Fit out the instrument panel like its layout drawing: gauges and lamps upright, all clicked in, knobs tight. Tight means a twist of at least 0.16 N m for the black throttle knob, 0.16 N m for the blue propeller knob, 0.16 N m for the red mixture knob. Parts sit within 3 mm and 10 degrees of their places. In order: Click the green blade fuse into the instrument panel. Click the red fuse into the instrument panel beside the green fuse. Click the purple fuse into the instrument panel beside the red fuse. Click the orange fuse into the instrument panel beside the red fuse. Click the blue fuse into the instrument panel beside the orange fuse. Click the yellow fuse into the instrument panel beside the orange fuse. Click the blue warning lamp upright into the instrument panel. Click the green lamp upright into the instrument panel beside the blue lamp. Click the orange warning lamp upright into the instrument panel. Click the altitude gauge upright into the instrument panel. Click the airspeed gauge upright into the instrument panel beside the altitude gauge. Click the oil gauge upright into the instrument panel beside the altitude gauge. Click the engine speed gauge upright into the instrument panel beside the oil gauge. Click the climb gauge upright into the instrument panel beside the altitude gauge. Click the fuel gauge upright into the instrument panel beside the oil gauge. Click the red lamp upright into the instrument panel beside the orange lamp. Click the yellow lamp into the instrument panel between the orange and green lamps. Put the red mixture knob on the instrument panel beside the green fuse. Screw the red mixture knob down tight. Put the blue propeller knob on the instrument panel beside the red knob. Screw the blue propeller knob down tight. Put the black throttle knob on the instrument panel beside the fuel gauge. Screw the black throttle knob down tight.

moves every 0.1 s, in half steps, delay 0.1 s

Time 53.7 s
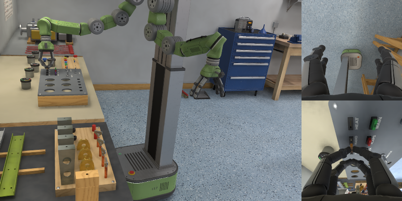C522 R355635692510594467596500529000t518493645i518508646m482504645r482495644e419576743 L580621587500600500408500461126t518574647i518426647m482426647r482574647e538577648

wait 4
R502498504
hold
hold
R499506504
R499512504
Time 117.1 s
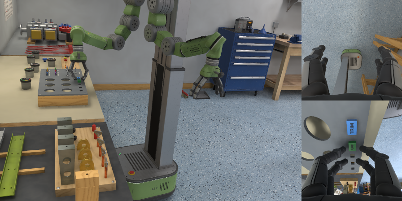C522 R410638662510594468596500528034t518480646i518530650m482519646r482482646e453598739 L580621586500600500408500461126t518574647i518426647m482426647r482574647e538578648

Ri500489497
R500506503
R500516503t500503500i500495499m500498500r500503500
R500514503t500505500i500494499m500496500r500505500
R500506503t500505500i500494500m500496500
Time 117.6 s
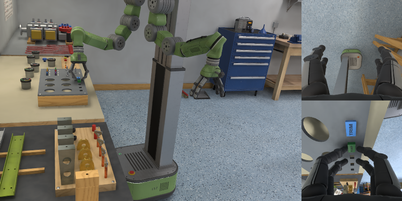C522 R410641662510594467596500528017t518484647i518517647m482516646r482484647e453598740 L580621586500600500408500461126t518574647i518426647m482426647r482574647e538578648

R500502503t500505500i500495500m500495500r500505500
Rt500499500i500500499m500495500r500505500
Rt500499499i500500499m500495500r500505500
Rm500495500r500505500
Rm500495500r500505500
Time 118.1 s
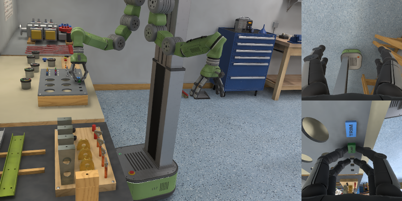C522 R410641662510594467596500528018t518484646i518517646m482510647r482490647e453598739 L580621586500600500408500461126t518574647i518426647m482426647r482574647e538578648

Ri500501500m500495500r500505500
Rm500498500r500502500
Rt500514494i500479492m500480489r500520489
Rt500528485i500461477m500463472r500537472
Rt500536476i500451462m500454457r500546456
Rt500531481i500458471m500460467r500541466
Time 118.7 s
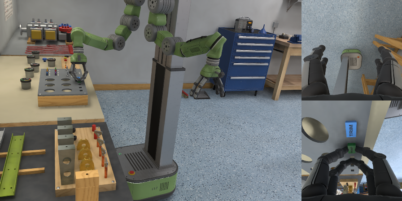C522 R410641662510594467596500528012t518487645i518515645m482505645r482496645e453598740 L580621586500600500408500461126t518574647i518426647m482426647r482574647e538578648

Rt500525486i500465479m500466476r500534475
R500492503t500518491i500472486m500474484r500527483
R500488503t500515493i500476489m500478487r500523487
Rt500518492i500473487m500475485r500525484
Rt500522489i500468482m500470480r500530479
Rt500526486i500463477m500465475r500535474
Rt500529483i500459472m500462470r500538469
Rt500524487i500466480m500468478r500532477
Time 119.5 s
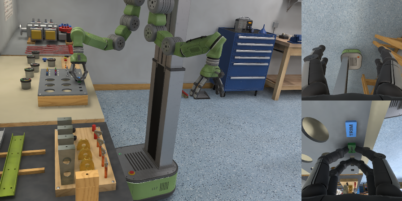C522 R410641662510594467596500528013t518487645i518515646m482505645r482496645e453598740 L580621586500600500408500461126t518574647i518426647m482426647r482574647e538578648

R500494503t500508496i500487495m500488494r500512494
R500498503t500499500i500501500m500501500r500499500
Rt500498500i500501500m500501500r500499500
Rt500498500i500501500m500501500r500499500
Rt500498500i500501500m500502500r500499500
Rt500496500i500504499m500506500r500495500
Ri500504500m500510501r500489501
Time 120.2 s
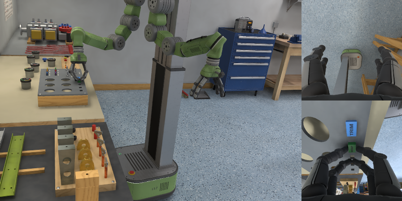C522 R410640662510594467596500528019t518483646i518519647m482509646r482493646e453598739 L580621586500600500408500461126t518574647i518426647m482426647r482574647e538578648

R502500504t500499501i500503500m500509501r500489501
Rt500500501i500500501m500506501
Ri500498500m500503500
hold
R502494501m500501500
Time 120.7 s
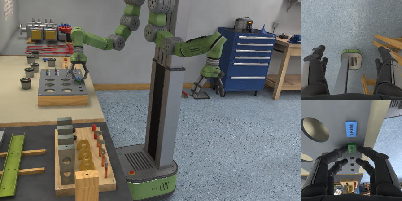C522 R410640662510594467596500528023t518481647i518520646m482519646r482481647e453598740 L580621586500600500408500461126t518574647i518426647m482426647r482574647e538578648

R500490503
R500480503
R501472506t500497500i500502500m500503500r500497500
R493462520i500503500m500504500
R484458543t500497500m500503500r500497500
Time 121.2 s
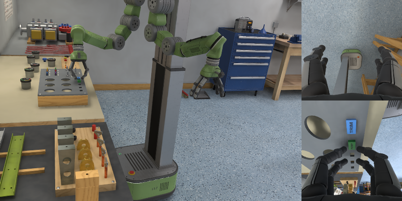C522 R410636662509594467596500528025t518479647i518521646m482520647r482480647e452597740 L580621586500600500408500461126t518574647i518426647m482426647r482574647e538578648

R472464566
R464474583
R459484594
R454492600
R455496603
